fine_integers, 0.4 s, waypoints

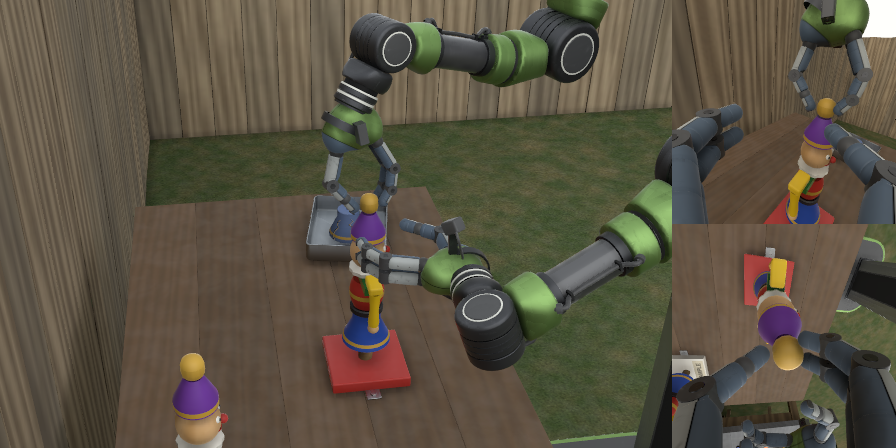R 559 4 326, -18 14 -97, -96 -24 14, 27, tips 0 -22 145, 12 21 147, -12 22 147. L 549 121 327, 62 -79 0, -79 -62 0, 75, tips 0 47 145, 12 -46 147, -12 -46 147. Base. Camera 774 1148 991, -12 -84 -52, -99 14 0
55916,359,32568,24459,-19317,-3573,2657,0,-2210,14541,1152,2125,14652,-1151,2189,14690,54907,12057,32668,16805,-8203,16824,7548,0,4682,14510,1152,-4585,14657,-1151,-4569,14659,0,0,0

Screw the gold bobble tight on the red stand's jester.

55764,296,32482,19835,-24716,-3469,216,0,978,12926,1152,-559,13505,-1152,-620,13463,54948,12057,32655,16807,-8208,16825,7645,0,4750,14505,1152,-4637,14652,-1151,-4604,14659,11,-2,-1
